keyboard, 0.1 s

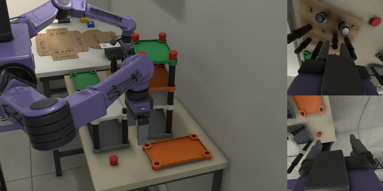R -14 600 855, 0 100 0, 32 0 -95, 94. L -72 712 1627, 0 100 0, 39 0 -92, 38. Base. Camera 821, 1 49 87, 100 -1 0

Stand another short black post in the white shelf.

L> f3
